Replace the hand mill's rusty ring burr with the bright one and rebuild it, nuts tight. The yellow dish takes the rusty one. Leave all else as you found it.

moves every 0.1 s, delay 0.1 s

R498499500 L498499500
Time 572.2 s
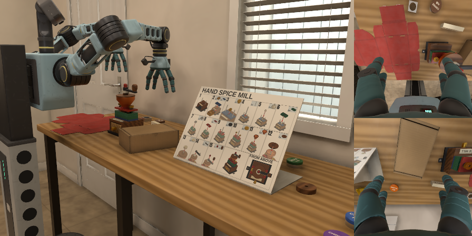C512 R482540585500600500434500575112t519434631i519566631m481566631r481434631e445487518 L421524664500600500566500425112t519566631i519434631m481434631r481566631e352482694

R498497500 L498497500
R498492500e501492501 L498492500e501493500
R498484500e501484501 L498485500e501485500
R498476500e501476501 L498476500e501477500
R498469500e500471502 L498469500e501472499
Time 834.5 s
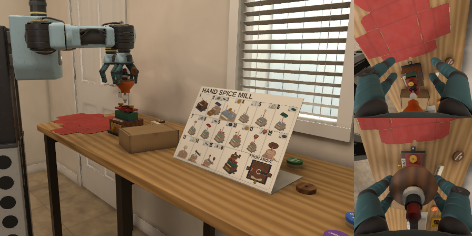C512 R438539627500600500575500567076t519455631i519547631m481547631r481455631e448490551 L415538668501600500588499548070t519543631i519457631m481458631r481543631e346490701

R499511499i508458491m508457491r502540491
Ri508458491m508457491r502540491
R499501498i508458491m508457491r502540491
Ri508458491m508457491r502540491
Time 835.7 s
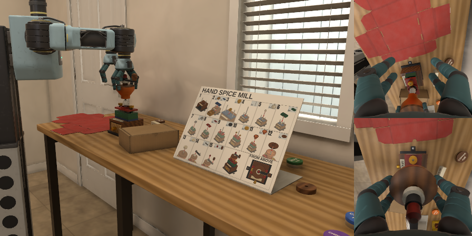C512 R439543626500600500575500567076t519455631i519547631m481547631r481455631e448491550 L415538668501600500587500549070t519543631i519457631m481458631r481543631e346490701

R499498498i508458491m508457491r502540491
Ri508458491m508457491r502540491 L499499498
Ri508458491m508457491r502540491
Ri508458491m508457491r502540491
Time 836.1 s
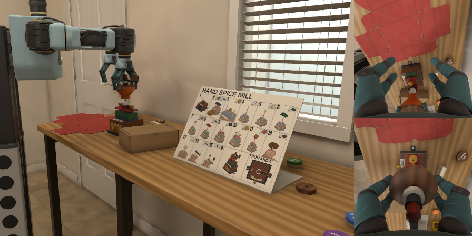C512 R439543626500600500575500567076t519455631i519547631m481547631r481455631e448491550 L415538668501600500587500549070t519543631i519457631m481458631r481543631e346490701

R499500499i508458491m508457491r502540491
R499503499i508458491m508457491r502540491
R499506499i508458491m508457491r502540491
R499508499i508458491m508457491r502540491
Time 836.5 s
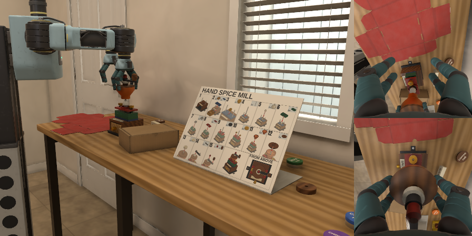C512 R439544626500600500575500567076t519455631i519547631m481547631r481455631e448492550 L415538668501600500587500549070t519543631i519457631m481458631r481543631e346490701

R499509499i508458491m508457491r502540491
R499510499i508458491m508457491r502540491
R499510498i508458491m508457491r502540491
R499510498i508458491m508457491r502540491
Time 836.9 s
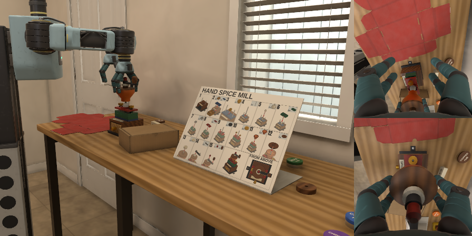C512 R439547627500600500575500567076t519455631i519547631m481547631r481455631e448493550 L415538668501600500587500549070t519543631i519457631m481458631r481543631e346490701

R499511498i508458491m508457491r502540491
R499511498i508458491m508457491r502540491
R499512499i508458491m508457491r502540491
R499511499i508458491m508457491r502540491
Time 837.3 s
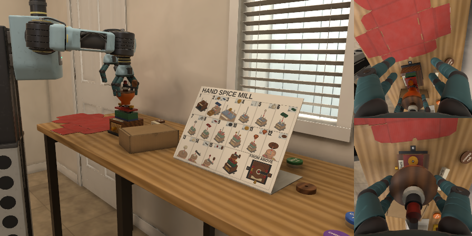C512 R438552626500600500575500567076t519455631i519547631m481547631r481455631e448495550 L415538668501600500587500549070t519543631i519457631m481458631r481543631e346490701

R499509499i508458491m508457491r502540491
R499505498i508458491m508457491r502540491
Ri508458491m508457491r502540491
Ri508458491m508457491r502540491
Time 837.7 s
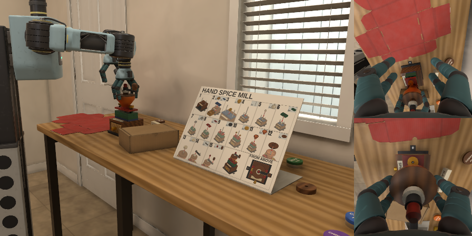C512 R439555627500600500575500567076t519455631i519547631m481547631r481455631e448496550 L415538668501600500587500549070t519543631i519457631m481458631r481543631e346490701

Ri508458491m508457491r502540491
Ri508458491m508457491r502540491
Ri508458491m508457491r502540491
Ri508458491m508457491r502540491
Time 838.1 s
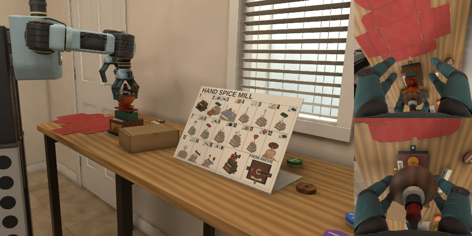C512 R438555627500600500575500567078t519454631i519548631m481548631r481454631e448496550 L415538668501600500587500549070t519543631i519457631m481458631r481543631e346490701

R499500499t499519499i503471497m503471497r502527497
Rt500504500i501493500m501493500r500506500
Rt500498500i500502500m500502500r500498500
Rt500496500i500504500m500503500r500497500
Rt500493500i500506500m500506500r500493500
Rt500487500i500513500m500513500r500487500
Rt500490500i500509500m500511500
Ri500505500m500506500r500493500
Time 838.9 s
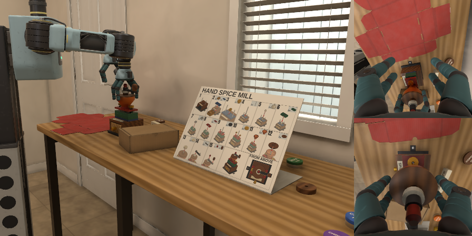C512 R438555627500600500575500567096t519444631i519557631m481556631r481445632e448496551 L415538668501600500587500549070t519543631i519457631m481458631r481543631e346490701

Rt500499500
hold
R499497498m500499500
R499492498
R499484498
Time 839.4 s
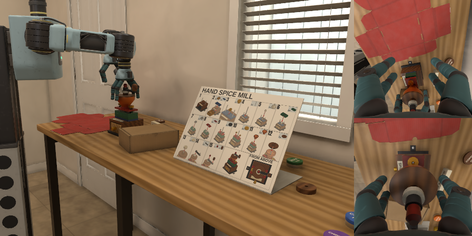C512 R438554627500600500575500567102t519441631i519559631m481559631r481441631e448496550 L415538668501600500587500549070t519543631i519457631m481458631r481543631e346490701

R500474498
R500463499
R500450499
R500440495
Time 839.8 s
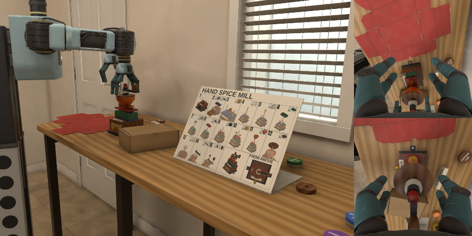C512 R439544627500600500575500567102t519441631i519559631m481559631r481441631e448491550 L415538668501600500587500549070t519543631i519457631m481458631r481543631e346490701

R502437485
R504442470
R508455451
R512469436e517485444
